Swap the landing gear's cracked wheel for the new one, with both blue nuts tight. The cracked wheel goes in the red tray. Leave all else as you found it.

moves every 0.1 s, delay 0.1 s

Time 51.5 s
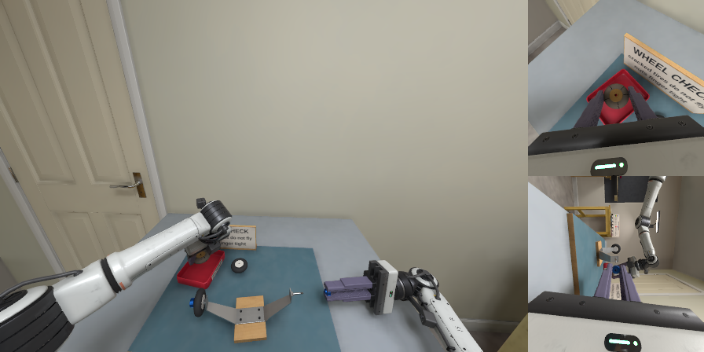C522 R545613333401500490499401515017e597613266 L449619367461584538570500572058e429567282

hold
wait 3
L501501500
hold
hold
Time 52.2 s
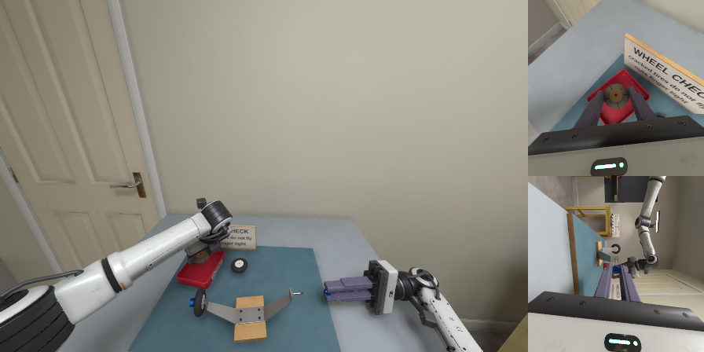C522 R545613333401500490499401515017e597613266 L449619367461584538570500572058e430567283

hold
L500509500
L500518501
L500521501
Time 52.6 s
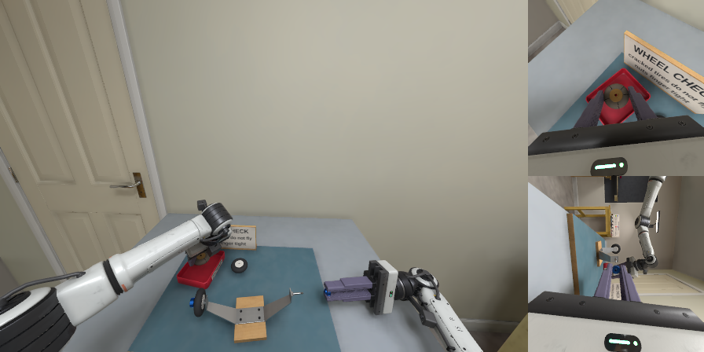C522 R545613333401500490499401515017e597613266 L449623368461584538570500572058e430568282

L501518500
L500514500
L500510500500500500511
hold
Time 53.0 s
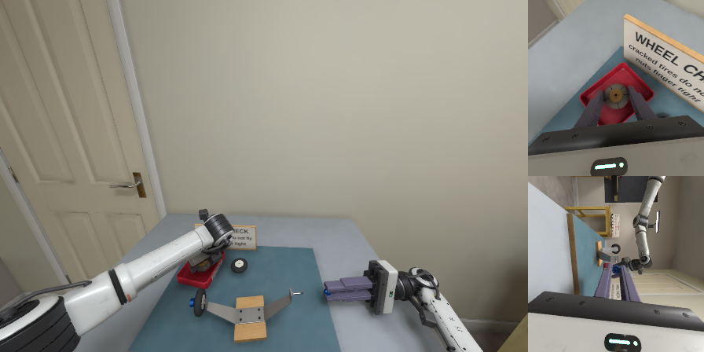C522 R545613333401500490499401515017e597613266 L449630368461584538570500572058e431571282

L500502500
hold
hold
hold
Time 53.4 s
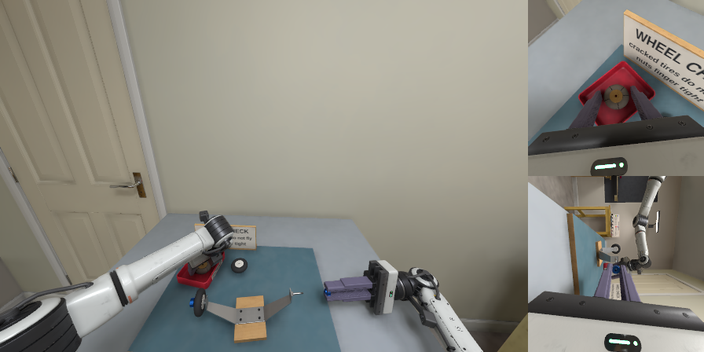C522 R545613333401500490499401515017e597613266 L449630368461584538570500572069e431571282

L500491500
L501481500
L506475500500503500500
L515475501501507500504
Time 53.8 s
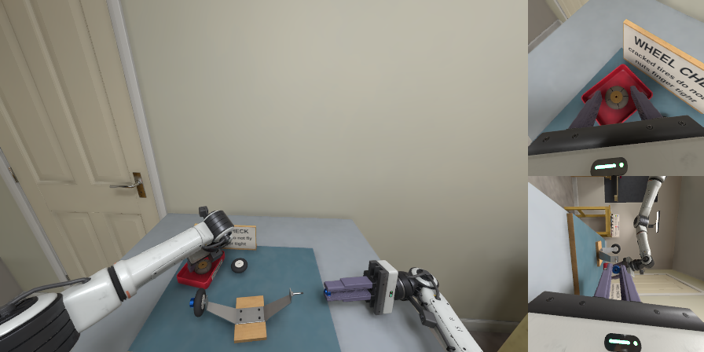C522 R545613333401500490499401515017e597613266 L451623368462584539571500570069e430568282

L528480502501512501500
L541487502501516501500
R500500500 L549494502501519501500
L549501502501519501500
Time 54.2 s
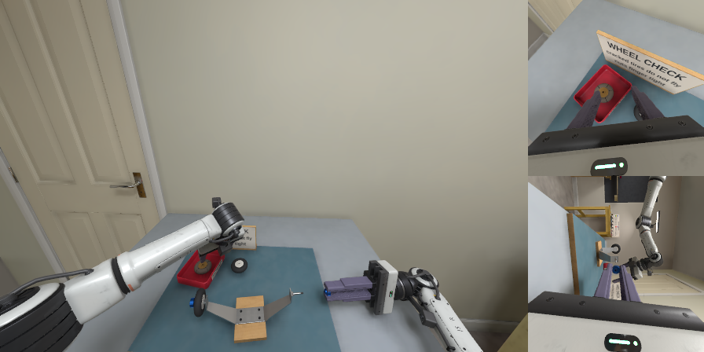C522 R545613333401500490499401515017e597613266 L466617369470583548585500553073e433566284

L542506502501518500500
L532508501501517500500
L519507501501513500500
L509505500500508500500
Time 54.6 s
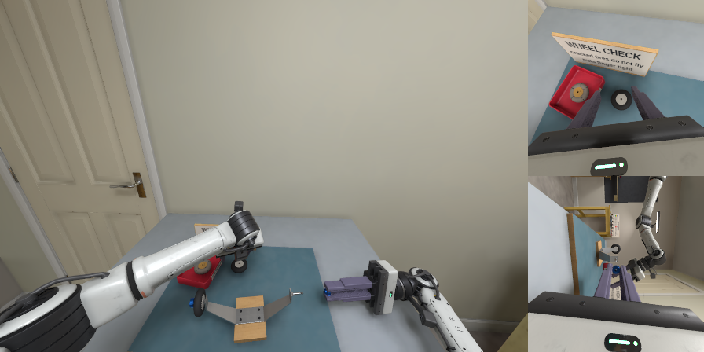C522 R545613333401500490499401515017e597613266 L481620370482582555595500531073e436568284

L502503500500504500500
hold
hold
hold
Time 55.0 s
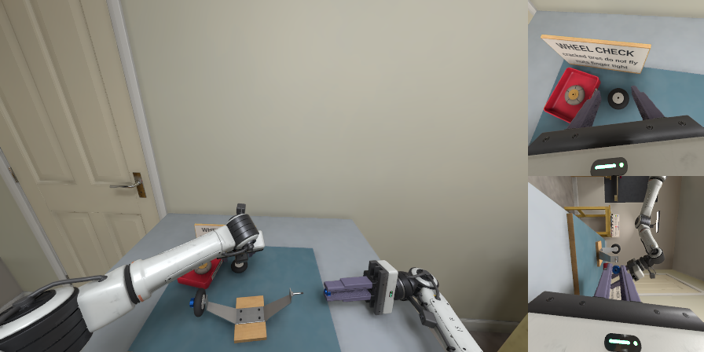C522 R545613333401500490499401515017e597613266 L481621370484582555596500528073e435568283

hold
hold
hold
L500499501
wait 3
L500508500501500500500
L501516501503500501500
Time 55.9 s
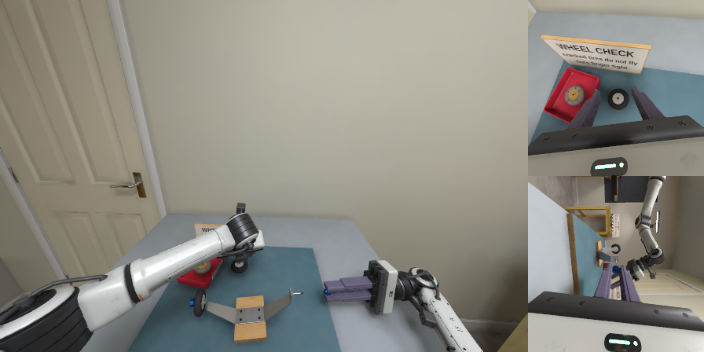C522 R545613333401500490499401515017e597613266 L481621370484582556596500528073e435569283

L501519501
L501517500
L500514500
L500511500
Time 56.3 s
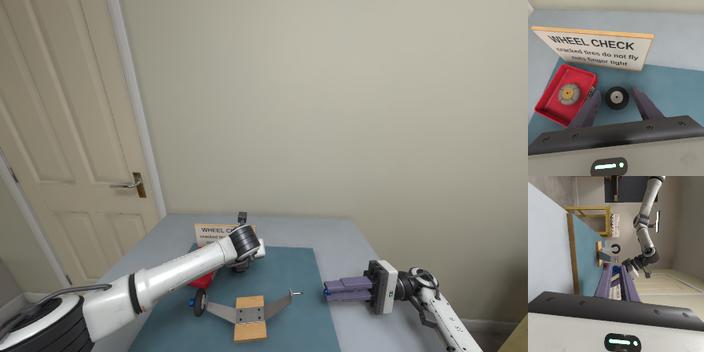C522 R545613333401500490499401515017e597613266 L482628370483580557596500528073e436572282

L500506500
hold
hold
L500500500500500500475
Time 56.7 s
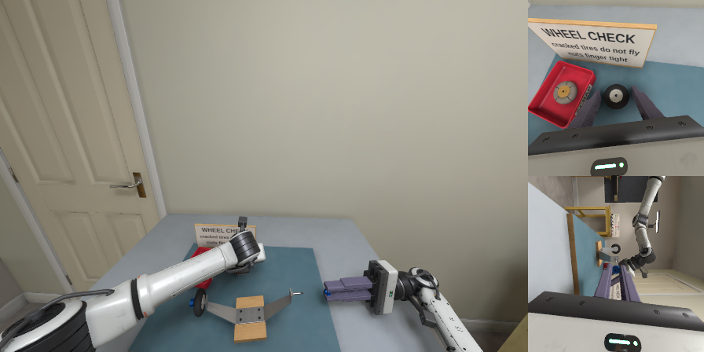C522 R545613333401500490499401515017e597613266 L482630370483580557596500528073e436573282

hold
hold
hold
hold
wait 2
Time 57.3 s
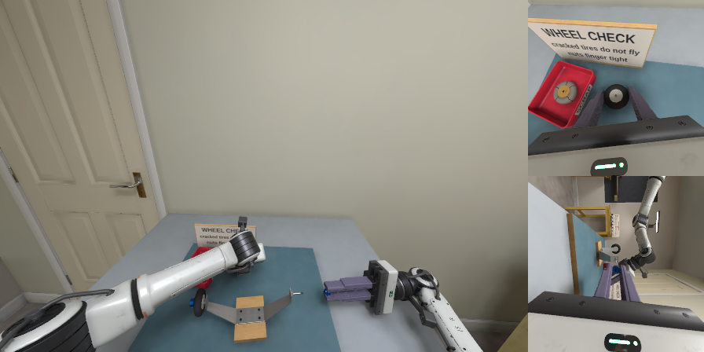C522 R545613333401500490499401515017e597613266 L482631370483580557596500528058e436573282

hold
L500493500
L501486499500500499500
L503483498499498494500
L506485497497496490500
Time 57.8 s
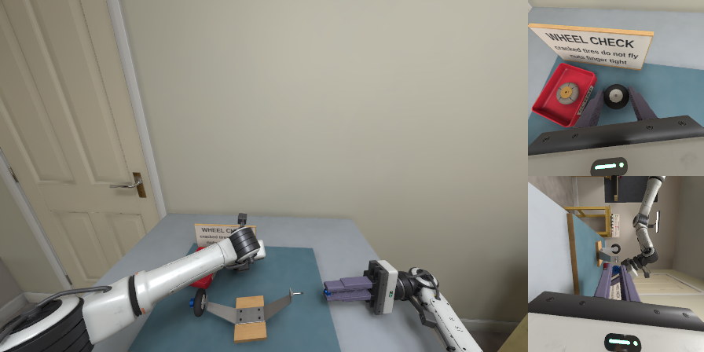C522 R545613333401500490499401515017e597613266 L482626370485581557596497529058e435571282

L511485495495495486500
L515484493495495484500
L519483492495494484500
L521482490495494484500
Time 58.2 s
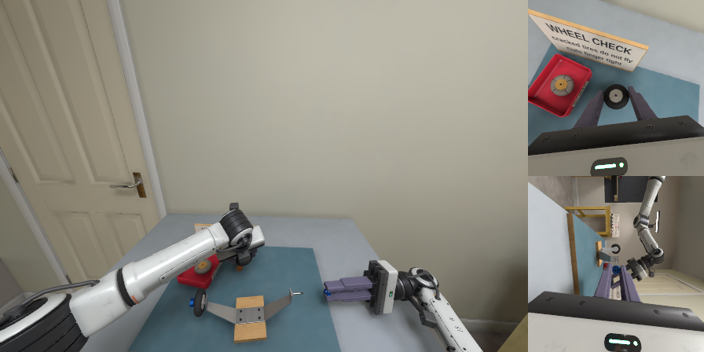C522 R545613333401500490499401515017e597613266 L489619367500586551590478537058e434570283

L525480488495494483500
L526480488496494483500
L528480487495494483500
L530480485495495483500
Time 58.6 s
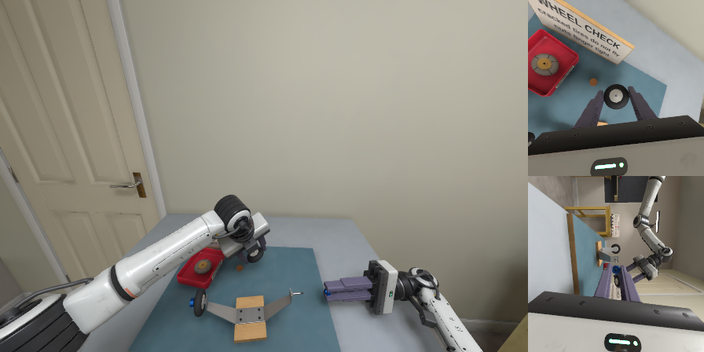C522 R545613333401500490499401515017e597613266 L500610362518587546578459547058e434571282

L530480484495495483500
L530481484495494483500
L531483483495494483500
L531485483495494483500
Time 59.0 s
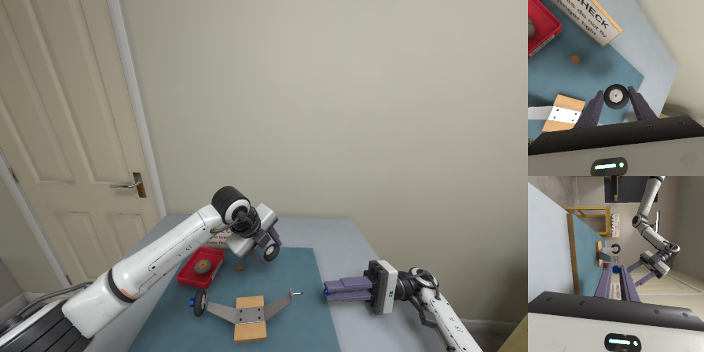C522 R545613333401500490499401515017e597613266 L513602355536583542561445557058e435574282

L529487483495494483500
L527490483496494483500
L526493483496495483500
L524496482495495483500
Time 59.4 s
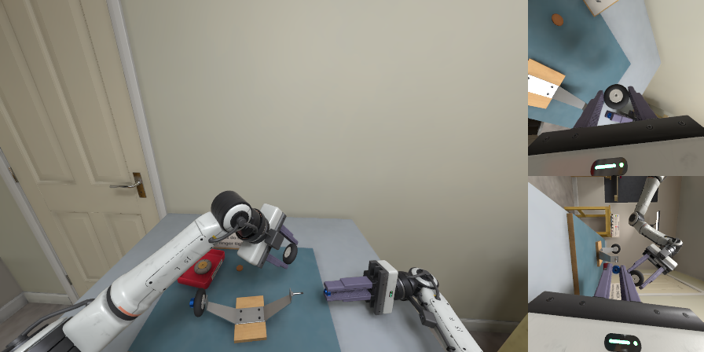C522 R545613333401500490499401515017e597613266 L525597348553574541540435565058e436581279

L521499482495494483500e503528485
L518504483495494483500
L515508484495495483500
L510513484495494483500
